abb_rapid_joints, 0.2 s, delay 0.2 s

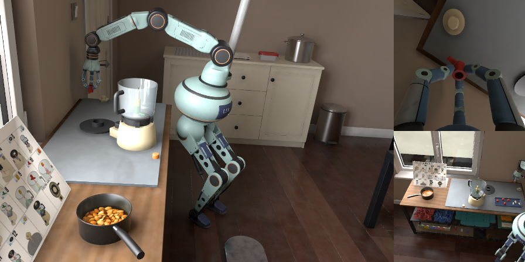R joints 140 68 57 8 58 -100, -564 -444 120, -7 -5 -100, 72 -69 -1, 21, tips 0 -19 146, 16 9 146, -16 9 146. Torso joints 207. Base. Camera 931 -1665 694, -50 77 -39, 82 57 9
MoveAbsJ [139.6,68.2,57.2,7.6,57.9,-100.0], vmax, fine, tool0;
g_MoveTo 21.2;
Set_thumb [0.0,-19.1,145.8];
Set_index [16.1,9.2,145.6];
Set_middle [-15.7,9.0,145.7];
Set_torso [206.5];
Set_base [0.0,0.0,0.0];

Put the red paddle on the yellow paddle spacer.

MoveAbsJ [133.2,56.9,70.5,8.4,55.6,-95.5], vmax, fine, tool0;
g_MoveTo 6.4;
Set_thumb [0.0,-10.7,142.3];
Set_index [4.7,3.0,140.1];
Set_middle [-4.0,2.0,139.6];
Set_base [0.0,0.1,0.0];
